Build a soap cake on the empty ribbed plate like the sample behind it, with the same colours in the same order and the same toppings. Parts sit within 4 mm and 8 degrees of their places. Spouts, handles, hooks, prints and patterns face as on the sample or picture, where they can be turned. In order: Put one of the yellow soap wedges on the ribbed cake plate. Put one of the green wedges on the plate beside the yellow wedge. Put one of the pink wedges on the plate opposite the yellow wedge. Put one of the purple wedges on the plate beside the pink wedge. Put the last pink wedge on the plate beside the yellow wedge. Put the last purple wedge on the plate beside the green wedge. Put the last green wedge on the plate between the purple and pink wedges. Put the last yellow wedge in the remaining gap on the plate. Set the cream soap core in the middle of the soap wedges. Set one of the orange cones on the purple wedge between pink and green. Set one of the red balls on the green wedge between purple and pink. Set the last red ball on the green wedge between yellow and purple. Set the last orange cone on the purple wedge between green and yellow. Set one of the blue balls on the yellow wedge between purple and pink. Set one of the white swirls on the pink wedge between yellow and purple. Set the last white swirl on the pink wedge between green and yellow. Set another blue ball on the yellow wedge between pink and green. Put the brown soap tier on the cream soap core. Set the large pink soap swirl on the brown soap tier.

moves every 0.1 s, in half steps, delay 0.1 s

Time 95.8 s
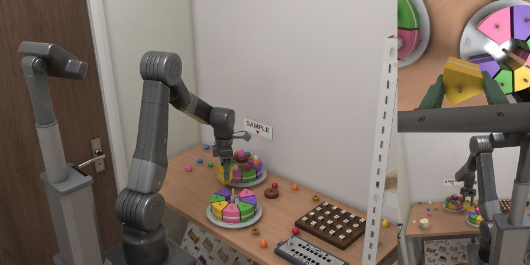C524 R513718632499600500507500400053e465595585

R532502461500532500500
R526500470501526499500
R519500476501520499500
R509498486
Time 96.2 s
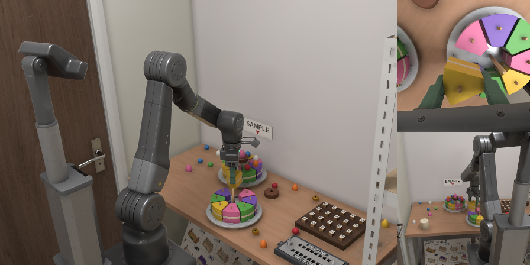C524 R519719625500600500485500401053e469595583

R503498494500504500500
R499498499
hold
hold
hold
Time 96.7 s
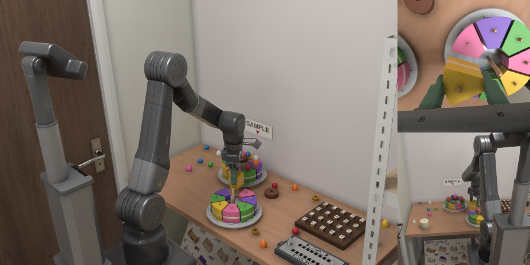C524 R520719624500600500482500402053e469595582

R497498500
hold
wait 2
R499518499
R499540499499498501500
